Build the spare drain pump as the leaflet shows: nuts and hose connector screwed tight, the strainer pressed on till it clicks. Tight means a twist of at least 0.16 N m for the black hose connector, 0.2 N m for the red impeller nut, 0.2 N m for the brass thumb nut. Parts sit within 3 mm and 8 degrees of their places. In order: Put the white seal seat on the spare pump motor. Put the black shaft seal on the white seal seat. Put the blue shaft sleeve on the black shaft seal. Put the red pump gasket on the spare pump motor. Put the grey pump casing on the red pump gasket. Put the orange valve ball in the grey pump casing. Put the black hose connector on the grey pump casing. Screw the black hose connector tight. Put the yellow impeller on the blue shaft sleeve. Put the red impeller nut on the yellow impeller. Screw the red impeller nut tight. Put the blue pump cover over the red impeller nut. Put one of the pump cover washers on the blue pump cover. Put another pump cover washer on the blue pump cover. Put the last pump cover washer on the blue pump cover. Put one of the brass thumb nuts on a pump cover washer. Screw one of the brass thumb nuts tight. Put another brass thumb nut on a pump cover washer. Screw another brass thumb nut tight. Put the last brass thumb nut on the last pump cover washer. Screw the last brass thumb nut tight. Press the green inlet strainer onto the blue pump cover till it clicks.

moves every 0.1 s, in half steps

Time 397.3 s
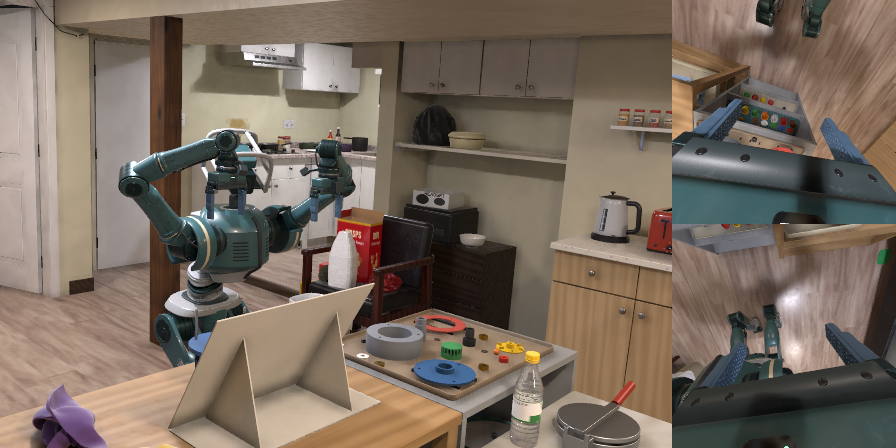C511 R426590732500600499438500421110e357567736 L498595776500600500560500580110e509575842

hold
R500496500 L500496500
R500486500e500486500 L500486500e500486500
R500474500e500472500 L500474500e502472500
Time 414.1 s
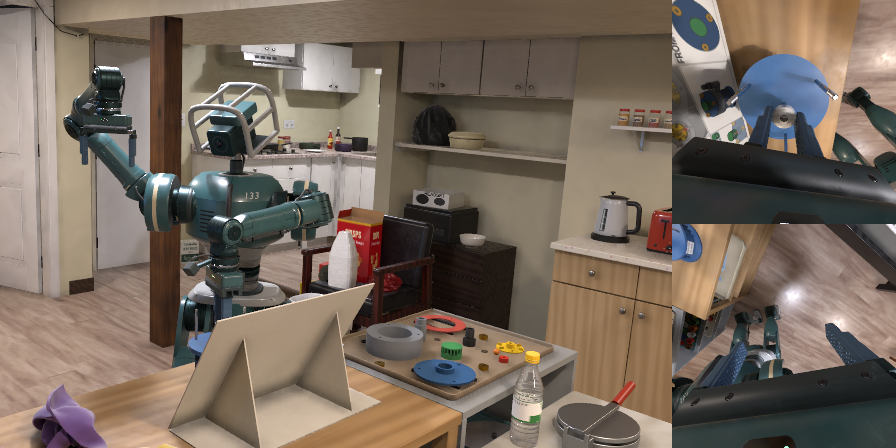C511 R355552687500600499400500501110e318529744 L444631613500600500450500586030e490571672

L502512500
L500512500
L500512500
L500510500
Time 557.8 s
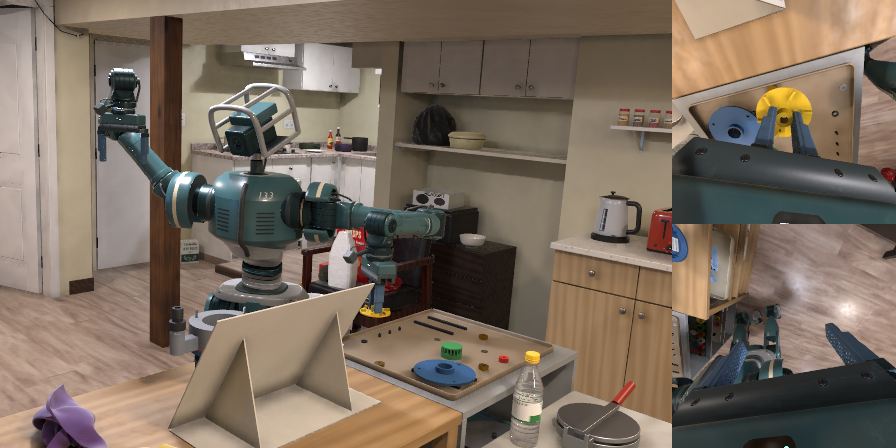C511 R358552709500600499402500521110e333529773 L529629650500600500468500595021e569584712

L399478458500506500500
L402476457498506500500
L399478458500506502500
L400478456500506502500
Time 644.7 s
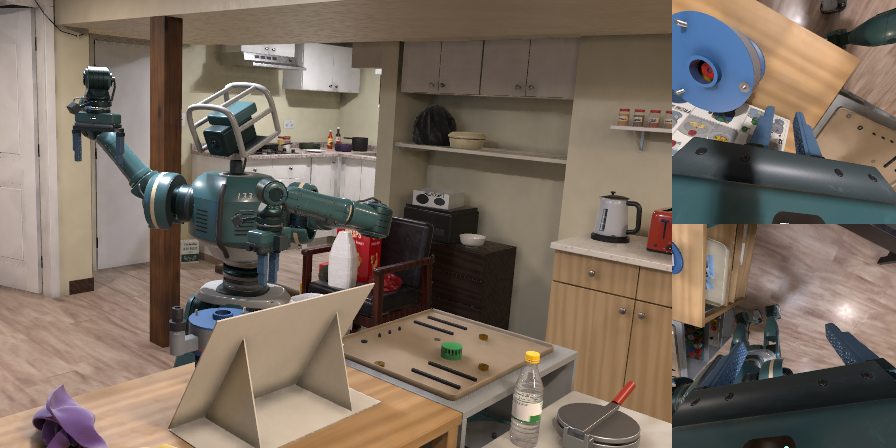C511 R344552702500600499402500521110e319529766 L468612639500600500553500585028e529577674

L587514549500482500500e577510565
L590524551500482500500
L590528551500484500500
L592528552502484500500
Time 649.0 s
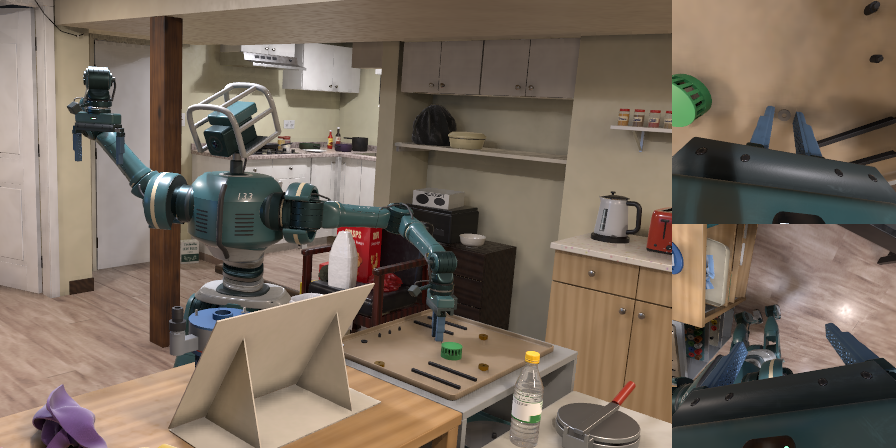C511 R344552702500600499402500521110e318529766 L580664702500600500486500599028e553591770

L500510500
L500500500
hold
hold
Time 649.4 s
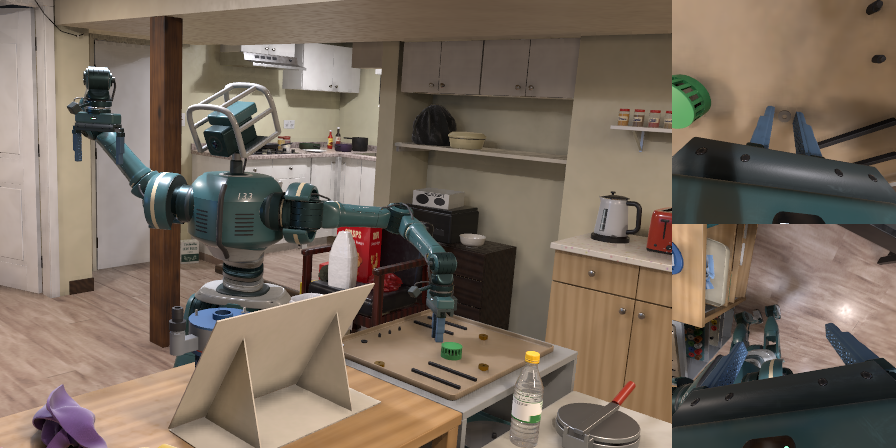C511 R344552702500600499402500521110e318529766 L580665702500600500486500599028e553591770

hold
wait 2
L500500500500500500484
hold
hold
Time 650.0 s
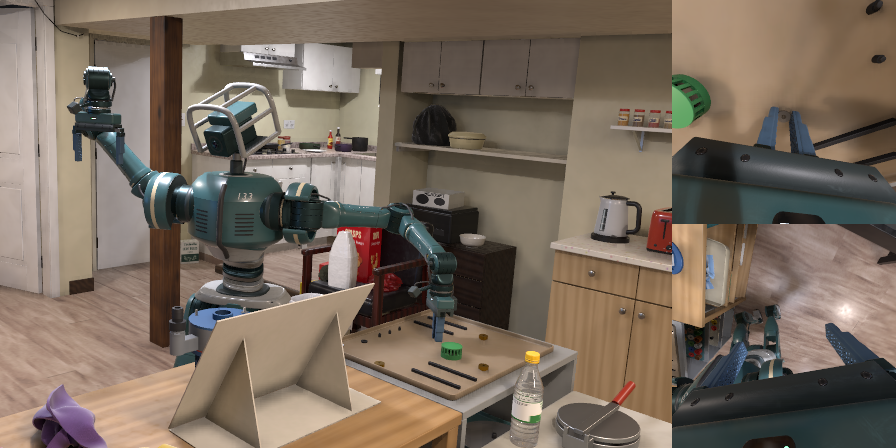C511 R344552702500600499402500521110e318529766 L580665702500600500486500599017e553591770

hold
hold
L500500500500500500493
L500500500500500500504
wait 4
L497478497
L488454491
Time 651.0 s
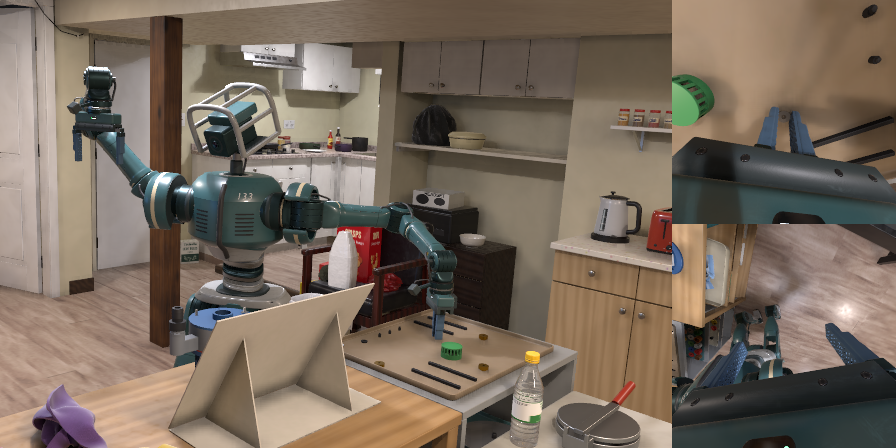C511 R344552702500600499402500521110e318529766 L580661702500600500486500599017e553591770

L467438475
L446436460e508490484
L431444448e513496472
L424454442e516498461
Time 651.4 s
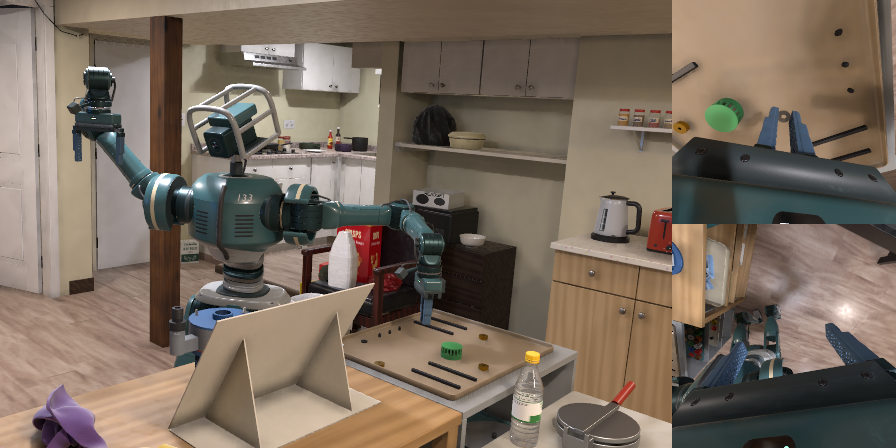C511 R344552702500600499402500521110e319529766 L568649693501600500486500599017e555588768

L419462438501500502500e519500447
L419468436
L417474436
L417474436
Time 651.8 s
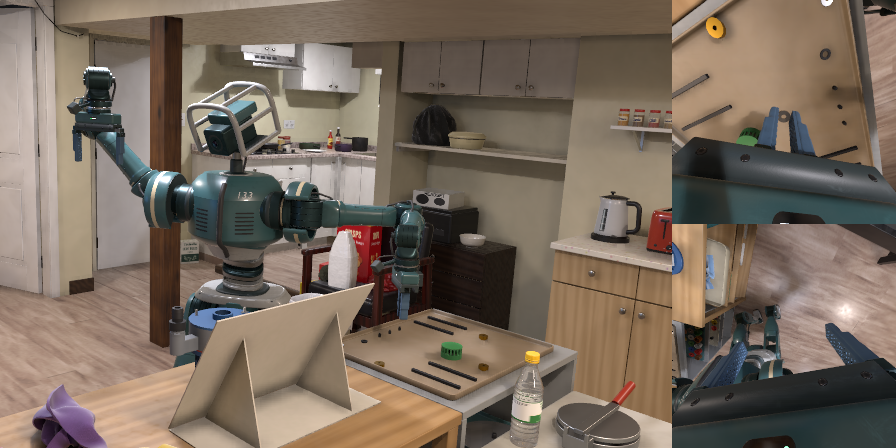C511 R344552702500600499402500521110e318528766 L550642679500600500486500599017e559587755

L417472438
L415472437e510504412
L417472436
L417472436
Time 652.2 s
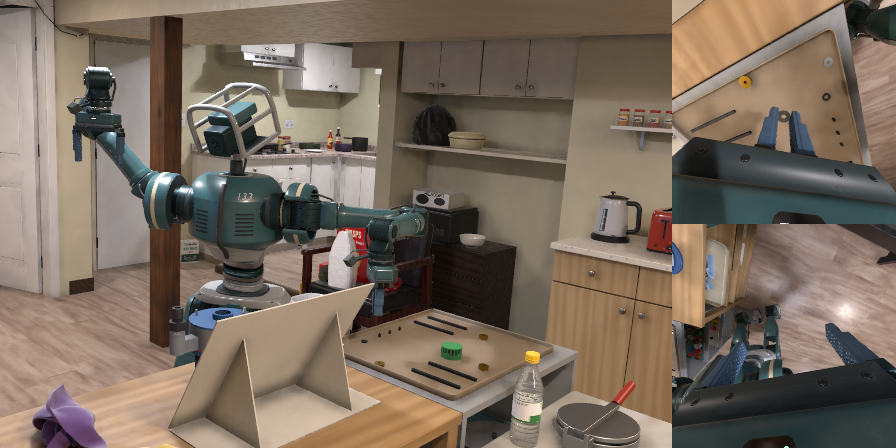C511 R344552702500600499402500521110e319529766 L532636665500600500486500599017e561587736

L417472436
L417472436
L417472436
L418472434
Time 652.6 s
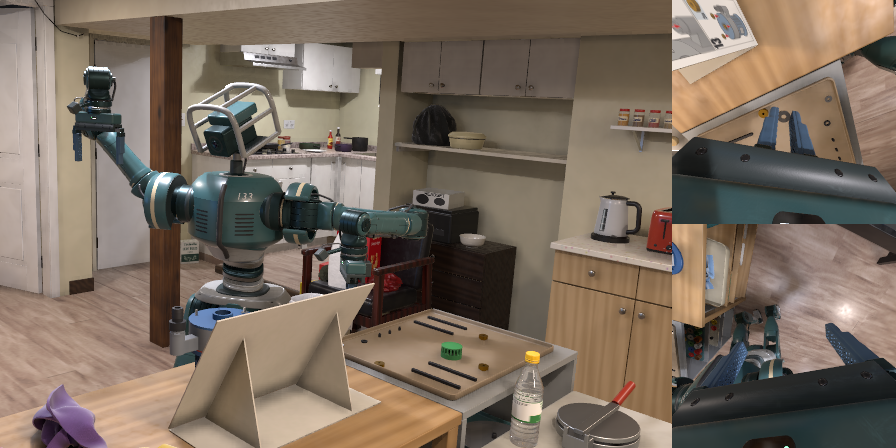C511 R344552702500600499402500521110e319529766 L514630651500600500486500599017e558585714

L417472436
L417472436
L417472436500500502500e446478410
L417472436e441478415
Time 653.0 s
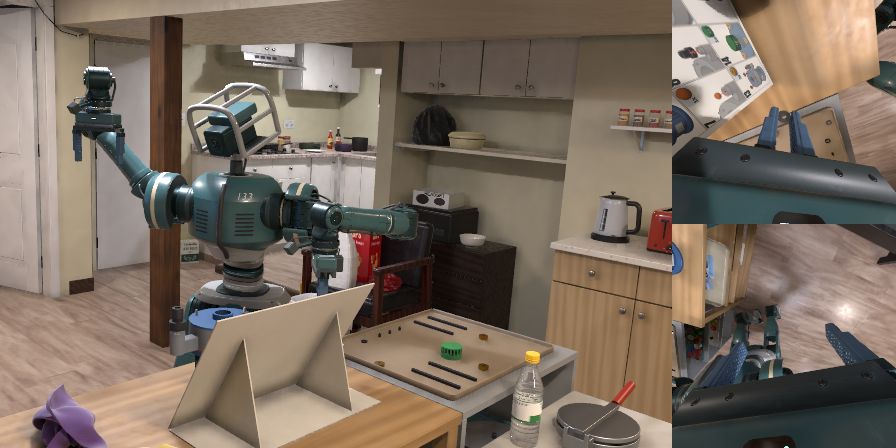C511 R344552702500600499402500521110e319529766 L496624637500600501486499599017e548581694

L417472436e432480417
L417474436
L418474434
L418472434
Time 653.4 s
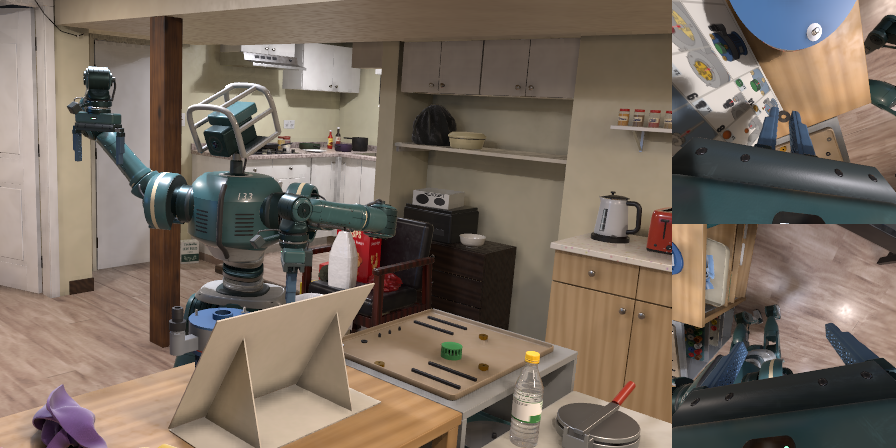C511 R344552702500600499402500521110e319529766 L478618623500600501486499599017e532577677

L417472436
L417472436
L418474434
L419476435
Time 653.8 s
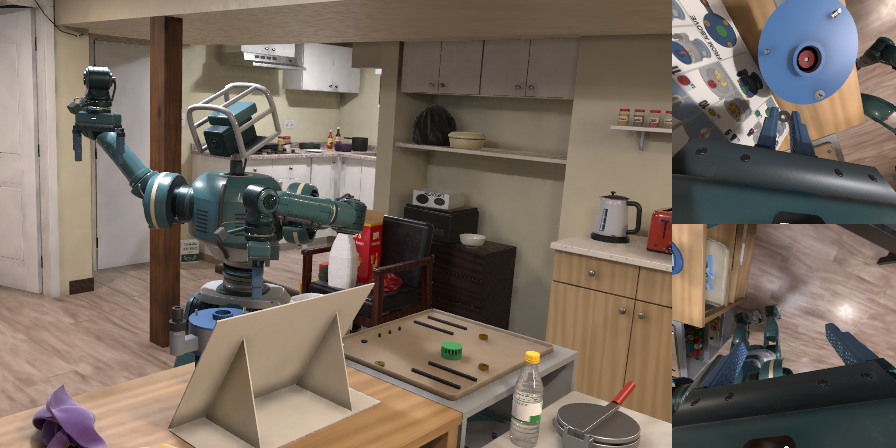C511 R344552702500600499402500521110e319529766 L460612609499600501486499599017e511573665

L425482438
L434490444
L451506459
L469520474
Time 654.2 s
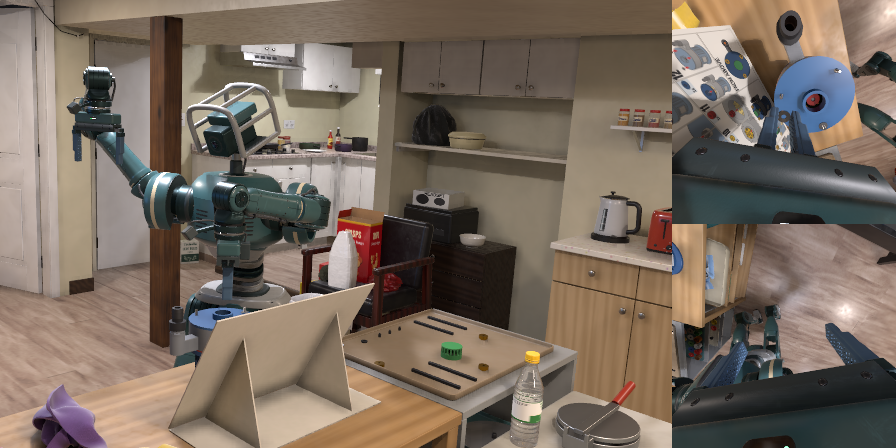C511 R344552702500600499402500521110e319529766 L447611599500600501486499599017e489571661

L487532486
L497536495
L502532499
L502524500
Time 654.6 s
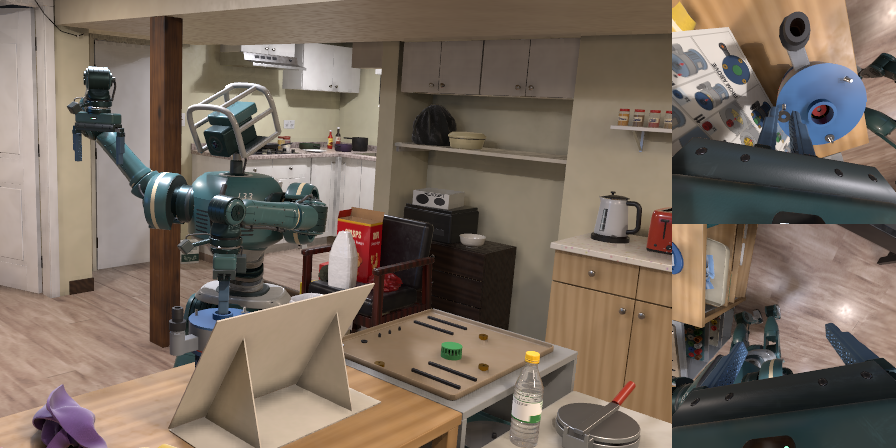C511 R344552702500600499402500521110e319529766 L446618598500600500486500599017e487574660

L500516500
L500514500
L500510500
hold
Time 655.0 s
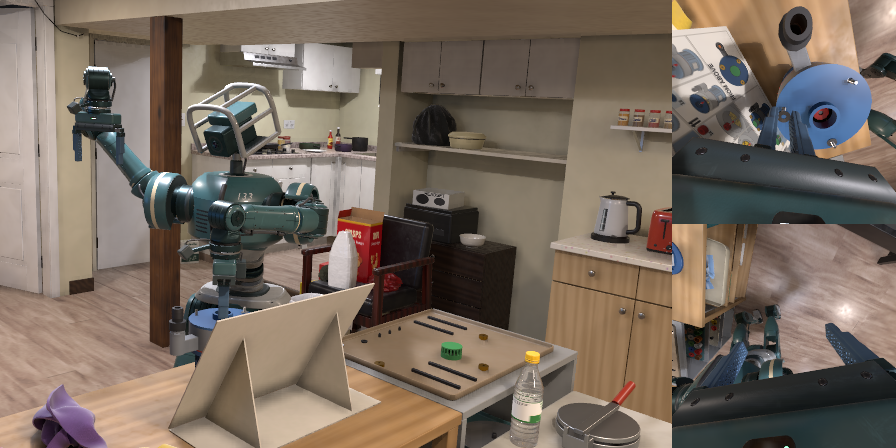C511 R344552702500600499402500521110e319529766 L446620598500600500486500599017e488576660

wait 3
L500502500
L500504500
L500506500
L500508500
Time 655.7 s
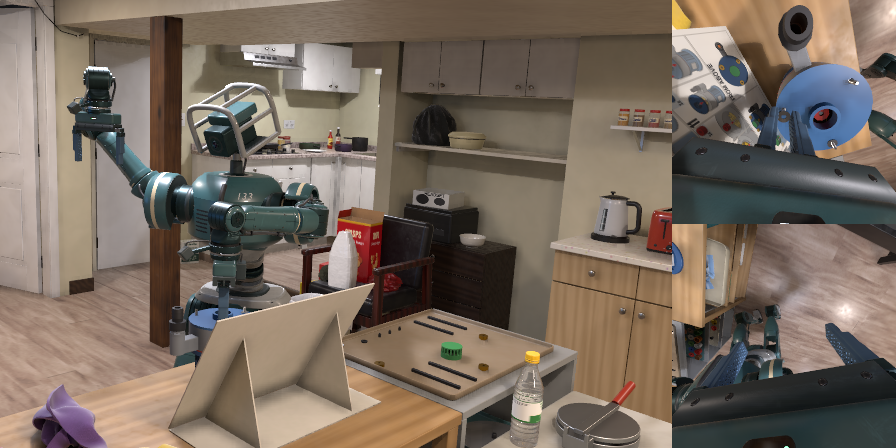C511 R344552702500600499402500521110e319529766 L446621598500600500486500599017e488576660

L500510500
L500510500
L500510500
L500510500
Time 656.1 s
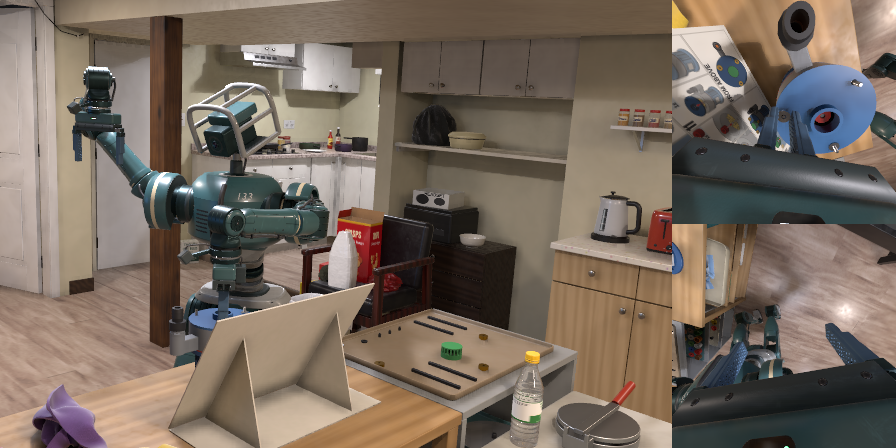C511 R344552702500600499402500521110e319529766 L446623598500600500486500599017e488577660

L500512500
L500512500
L500510500
L500510500
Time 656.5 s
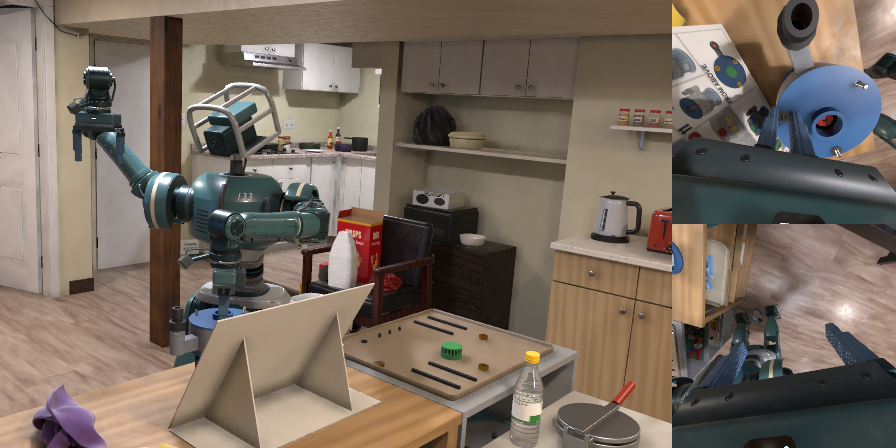C511 R344552702500600499402500521110e319529766 L446625598500600500486500599017e489578660

L500508500
hold
hold
L500502500500500500515
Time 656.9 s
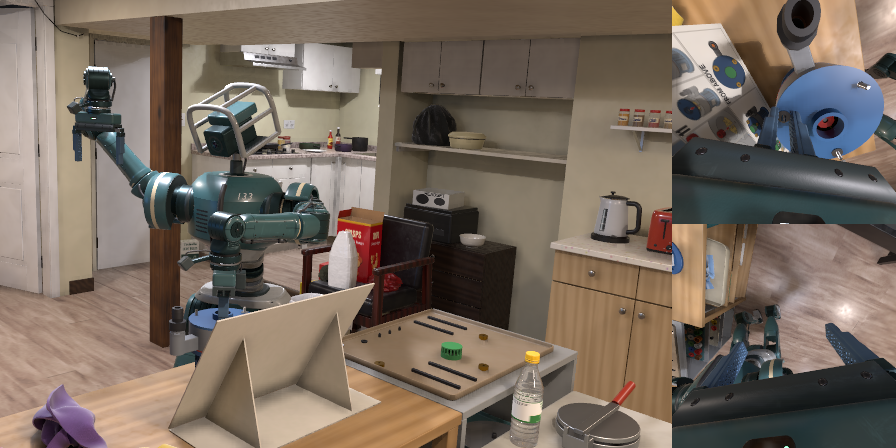C511 R344552702500600499402500521110e319529766 L446626598500600500486500599017e489579660

L500502500500500500511
hold
hold
L500490500
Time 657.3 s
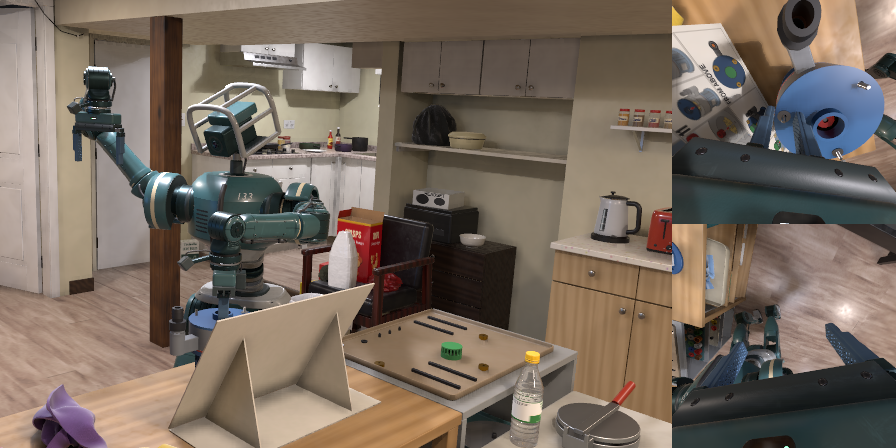C511 R344552702500600499402500521110e319529766 L446626598500600500486500599028e489579660

L503468503
L513454516
L526458535500502500500
L542474554500512500500
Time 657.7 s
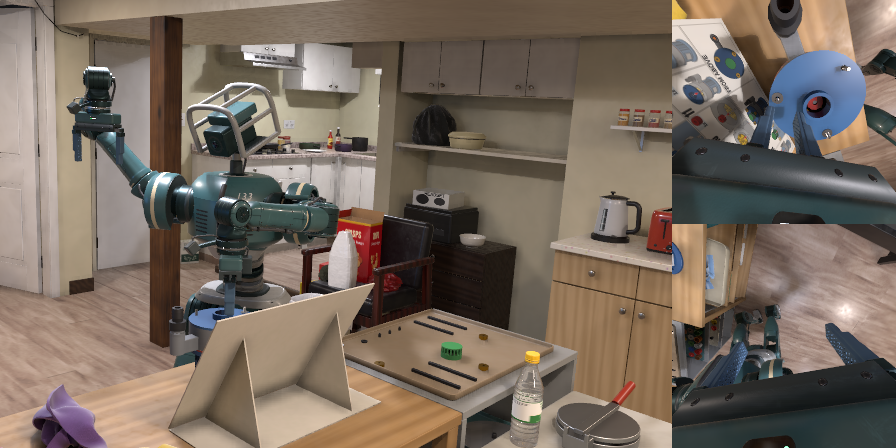C511 R344552702500600499402500521110e319529766 L450618603500600500487500599028e494575661

L557496570500524500500
L565514578502530500500
L566526582502530500500e605514541
L564532582502528500500e597514547
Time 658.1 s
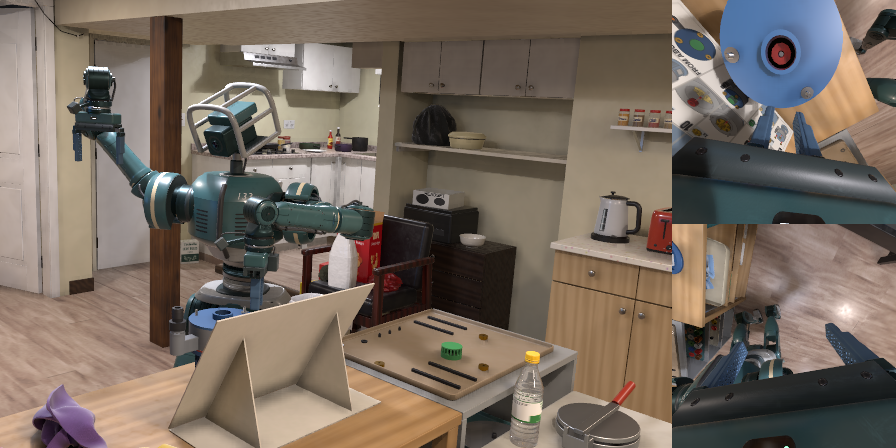C511 R344552702500600500402500521110e318529766 L463621620499600499508501600028e517577667

L564536584502526499500
L566536582502526499500
L566536582500526500500
L564536582500524500500
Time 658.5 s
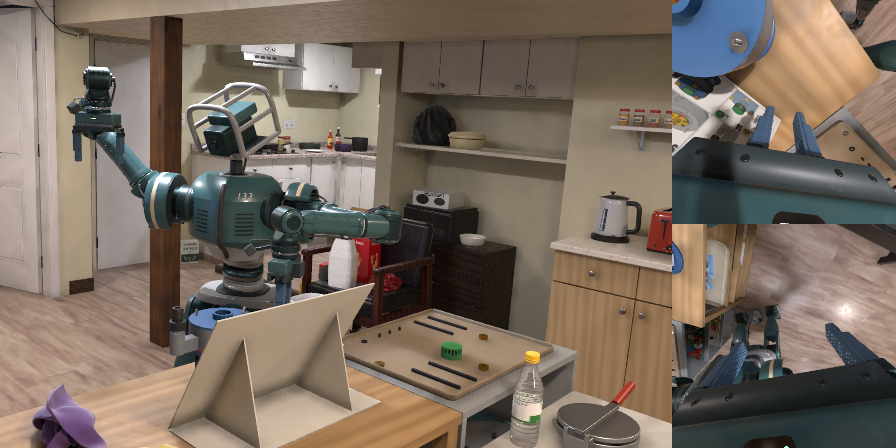C511 R344552702500600500402500521110e318529766 L477629637500600499527501596028e536581679

L564536582502524500500
L565536580502526499500
L565536580502526499500
L564536582502524500500
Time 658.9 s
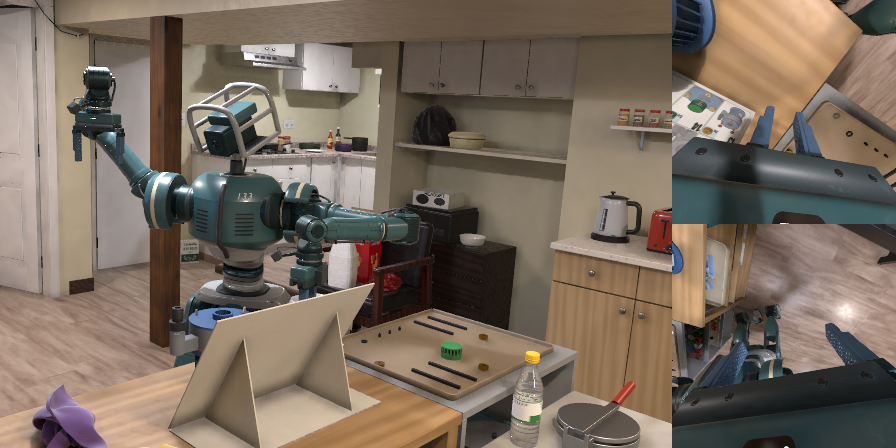C511 R344552702500600500402500521110e318529766 L491636654500600500544500590028e550585697

L564534582500524500500
L565536580500526498500
L563538578502528499500
L558540574502526500500
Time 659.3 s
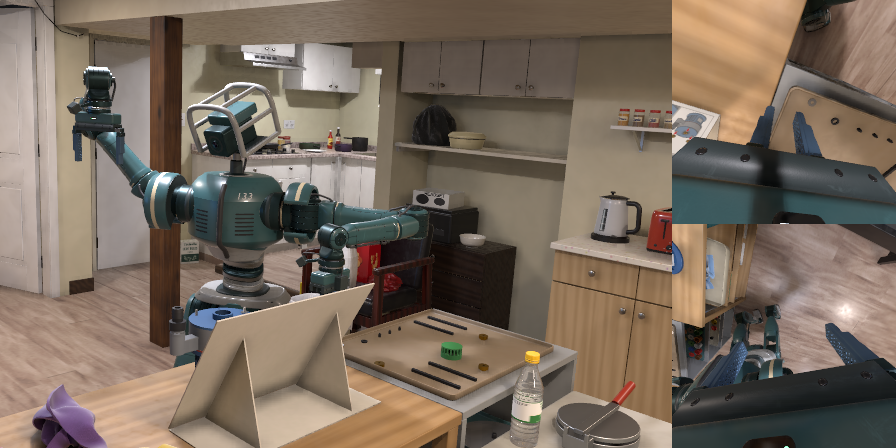C511 R344552702500600500402500521110e318529766 L505644672500600500561500579028e559585719

L553540569500522500500e515498605
L543542552500516500500e507498578
L527546532e503498544
L513544516
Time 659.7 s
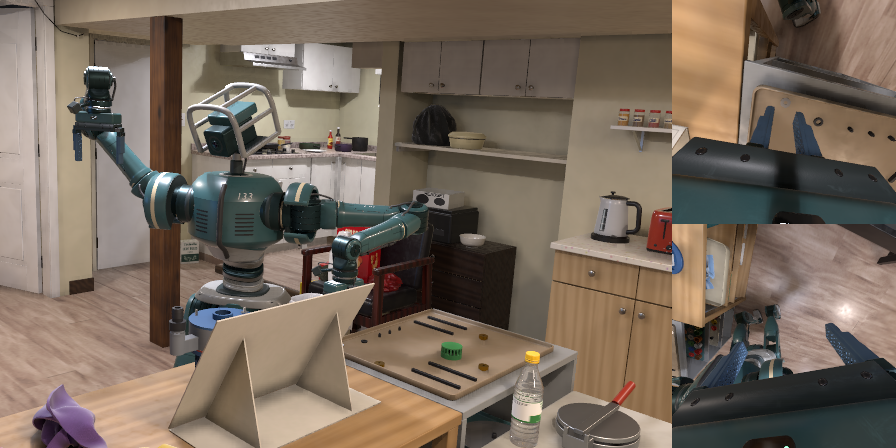C511 R344552702500600499402500521110e319529766 L513654681500600500568500573028e561584736

L503538505
L500528500
L500522500
L500514500
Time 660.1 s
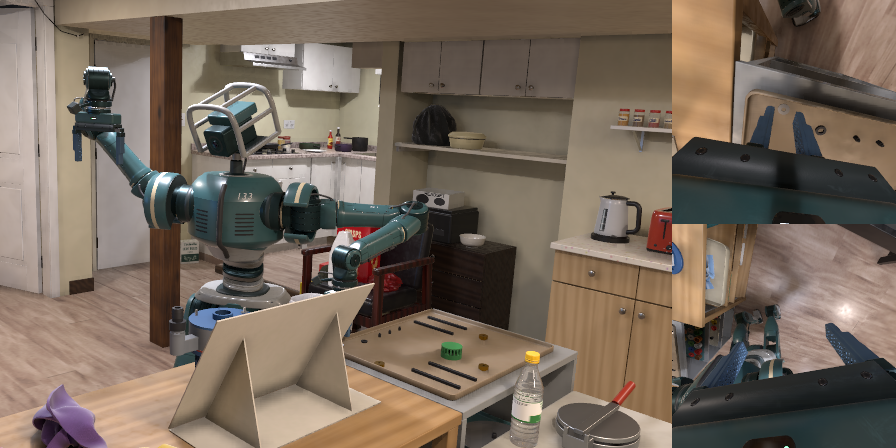C511 R344552702500600499402500521110e318529766 L513660682500600500568500573028e561584735

hold
hold
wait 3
L502502499
L505504495
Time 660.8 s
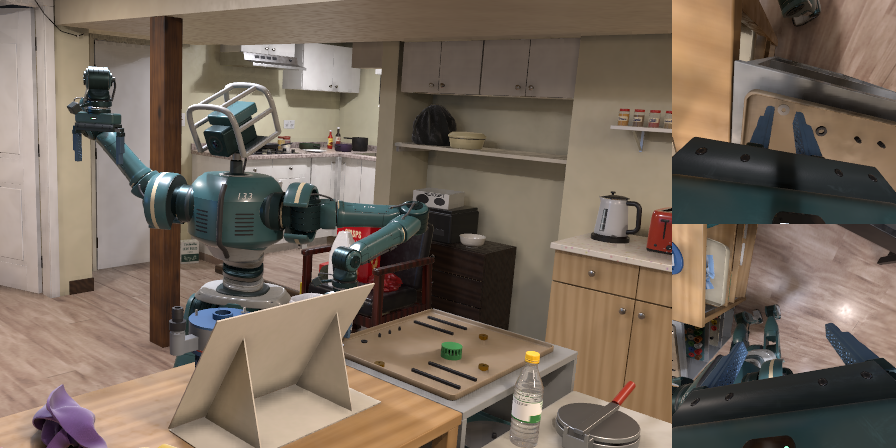C511 R344552702500600499402500521110e318529766 L513660682500600500568500573028e561584735

L506506493
L503508497
L500510500
L500510500
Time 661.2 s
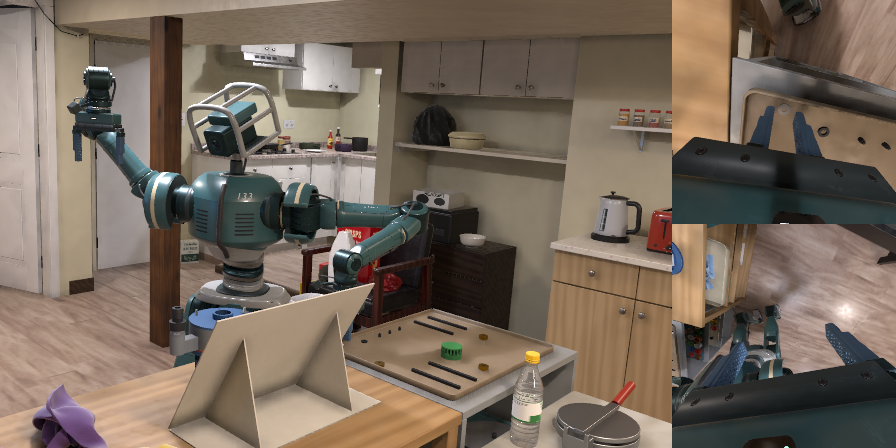C511 R344552702500600499402500521110e318529766 L514662681500600500568500573028e561584734

L500510500
L500510500
L500512500
L500512500
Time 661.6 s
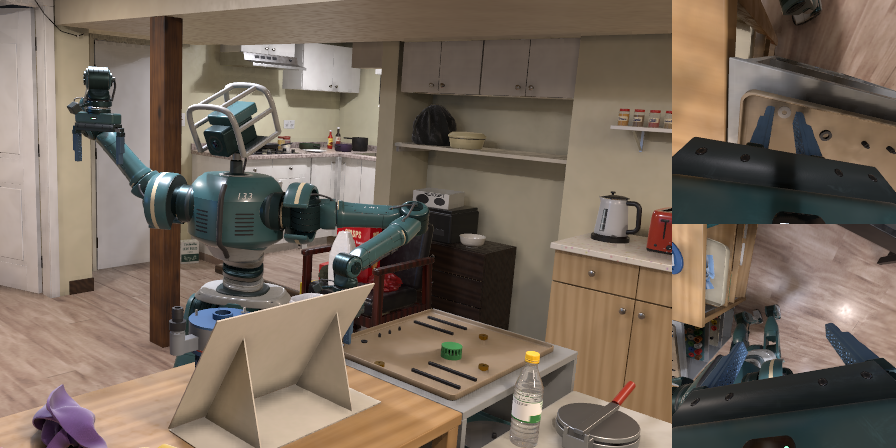C511 R344552702500600499402500521110e318529766 L514665681500600500568499573028e561584733

L500510500
L500500500
hold
hold
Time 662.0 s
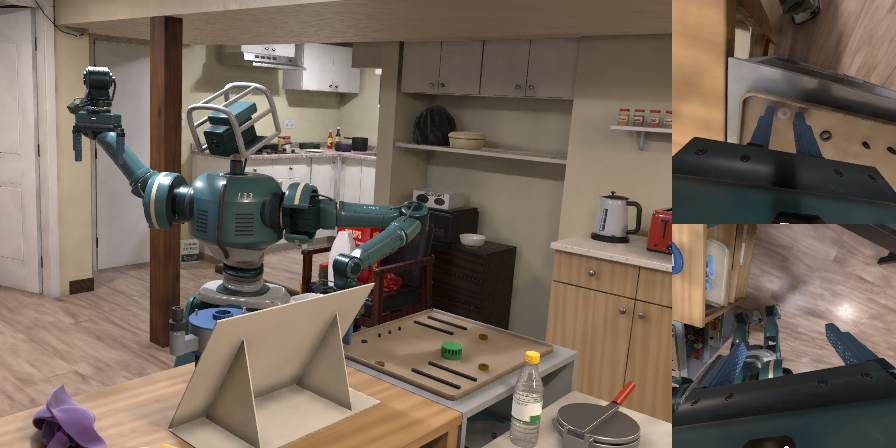C511 R344552702500600499402500521110e318529766 L514665681500600500568499573028e561584733

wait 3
L500500500500500500484
hold
L498500500
hold
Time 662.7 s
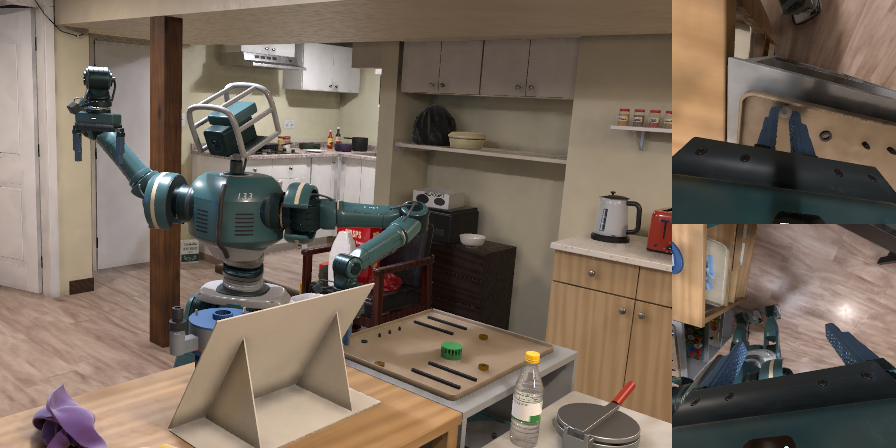C511 R344552702500600499402500521110e318529766 L514665681500600500568499573017e561584733

hold
hold
L497478497500500500493
L490454491500500500504
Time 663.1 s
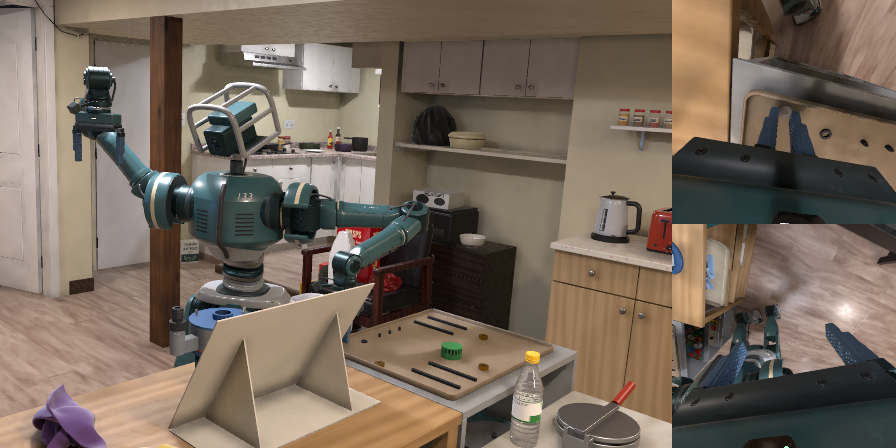C511 R344552702500600499402500521110e318529766 L513661680500600500568500573017e561584733

L473436477
L453430464
L438434451
L429442445
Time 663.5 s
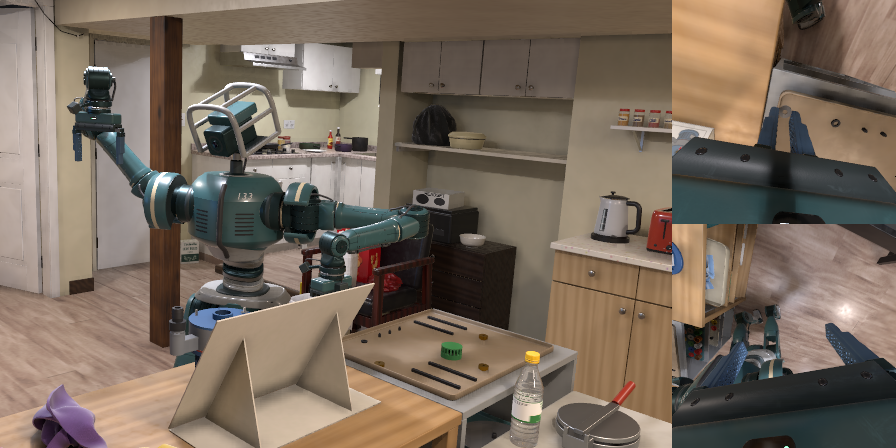C511 R344552702500600499402500521110e318529766 L502647672500600500568500573017e560585723

L424448440
L422454439
L423458437
Re500500500 L421458437e444486402
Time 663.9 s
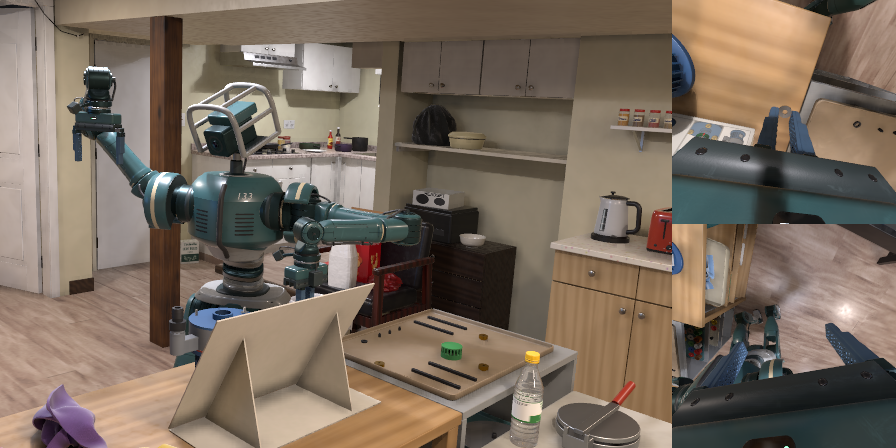C511 R344552702500600499402500521110e318529766 L485637659500600501568499573017e551586699

L420458439e438482408
L420458439e436480418
L421460437
L421460437
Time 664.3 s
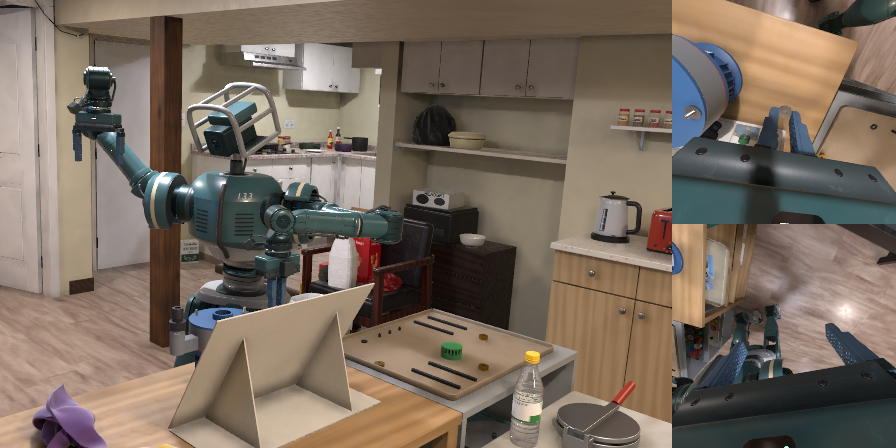C511 R344552702500600499402500521110e319529766 L468628645500600501568499573017e537582680

L421460437
L423458437498498501500
L421458437
L420458439
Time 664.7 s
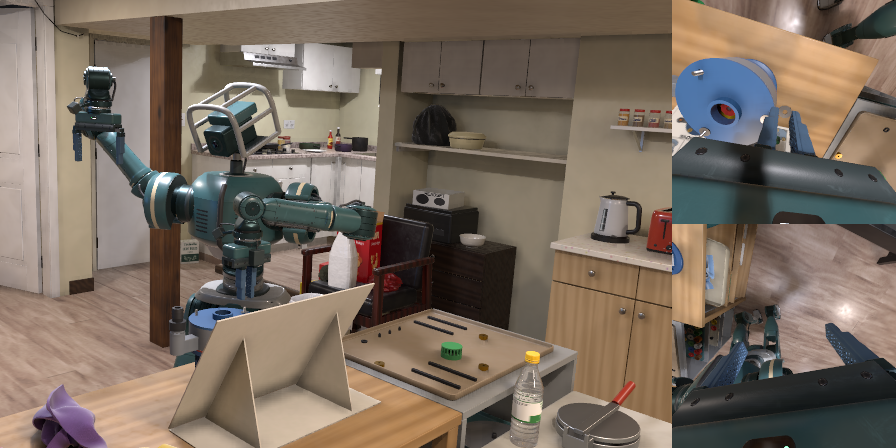C511 R344552702500600499402500521110e319529766 L451619632500600501567500574017e519577668

L421460437
L421462437
L428470441
L436480449
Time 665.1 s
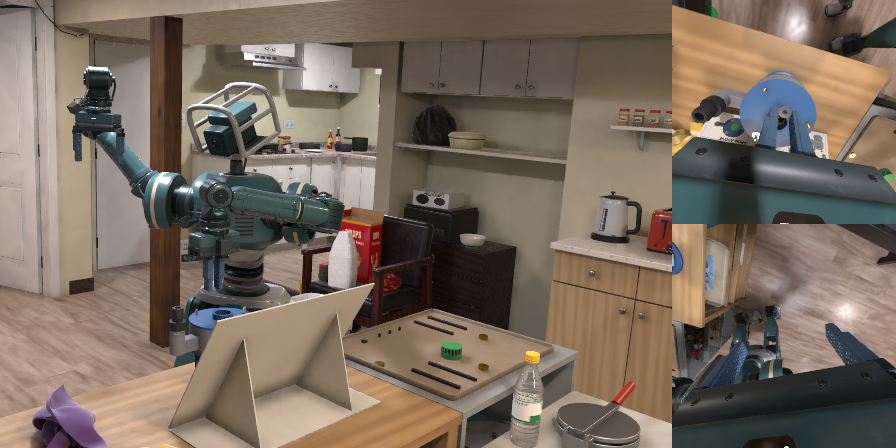C511 R344552702500600499402500521110e319529766 L435612619500600501567500574017e497573661

L454498462
L471514474
L489530487
L497538495
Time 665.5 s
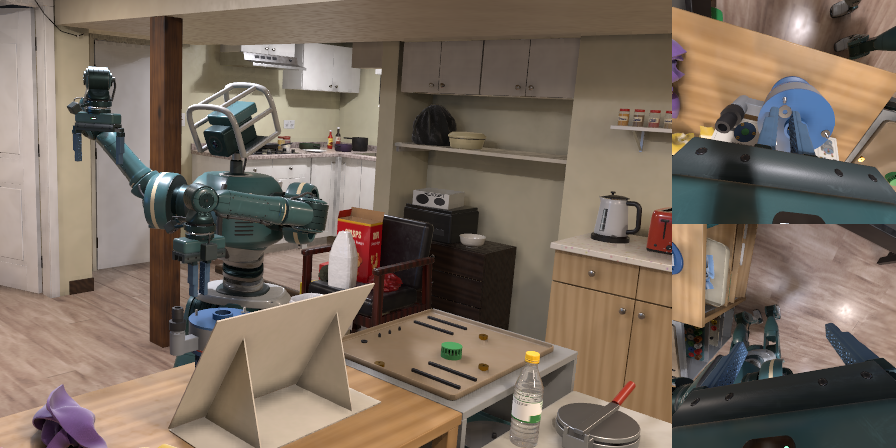C511 R344552702500600499402500521110e318529766 L429615615500600500567500574017e487573660

L500534500
L500522500
L502516500
L502514500
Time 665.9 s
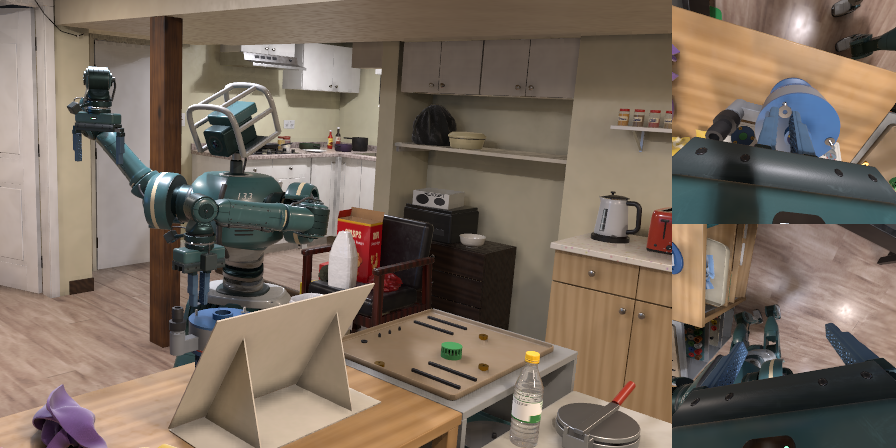C511 R344552702500600499402500521110e318529766 L429620615500600500567500574017e488576660

L500510500
hold
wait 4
L500504500
L500508500
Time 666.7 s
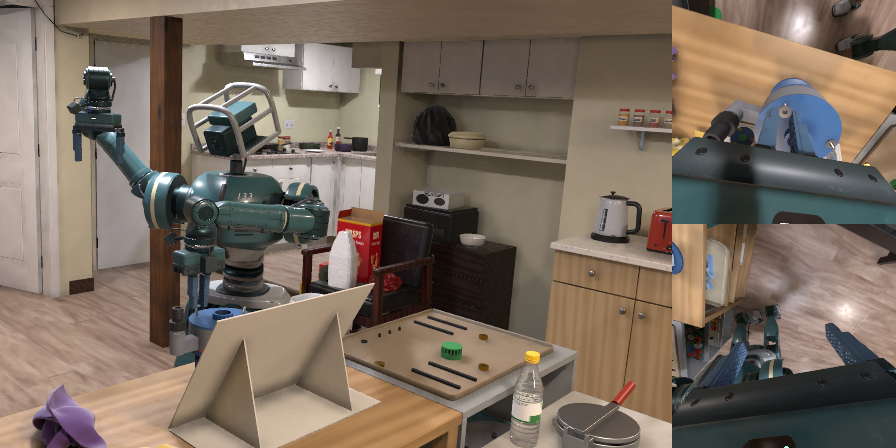C511 R344552702500600499402500521110e318529766 L429621615500600500567500574017e489577660

L502510500
L502510500
L500512500
L500512500
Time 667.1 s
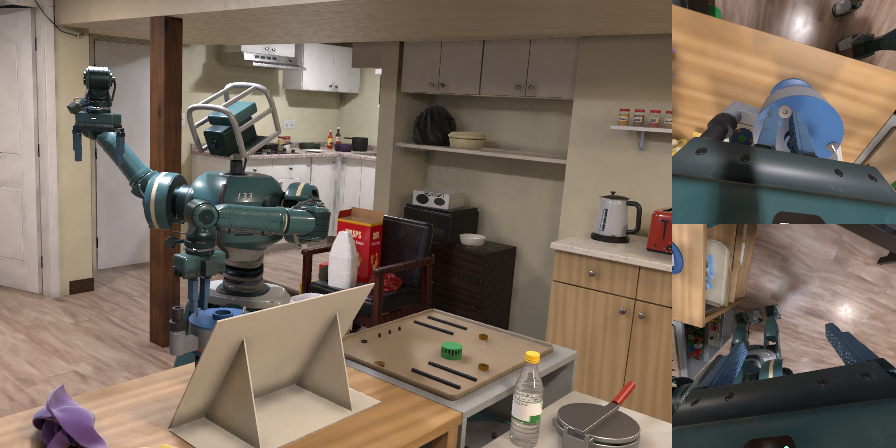C511 R344552702500600499402500521110e318529766 L430623615500600500567500574017e489578660

L500512500
L500510500
L500510500
L500508500
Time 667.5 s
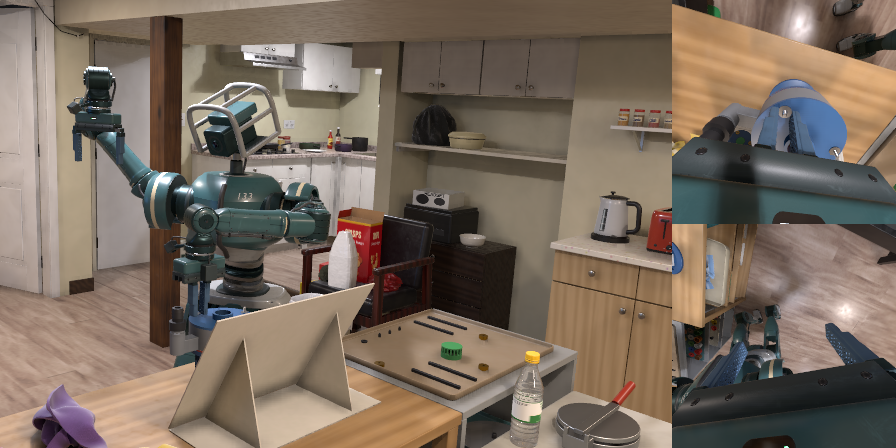C511 R344552702500600499402500521110e318529766 L430626615500600500567500574017e489579660

hold
hold
L500502502500500500515
L500502502500500500511
